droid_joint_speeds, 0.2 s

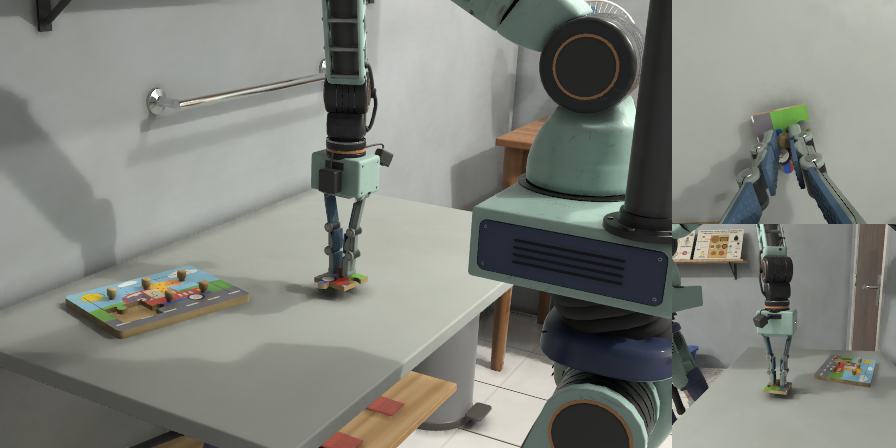R joints -6 55 -33 110 55 33 29, 454 -165 801, 0 -1 -100, -100 8 0, 14. Torso joints 405. Base. Camera -263 1051 1303, 49 -82 -30, -85 -52 3

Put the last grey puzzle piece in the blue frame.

[-0.07, -0.12, -0.09, 0.04, -0.10, 0.08, 0.08, 0.94, 0.000, 0.000, 0.000, 0.00]
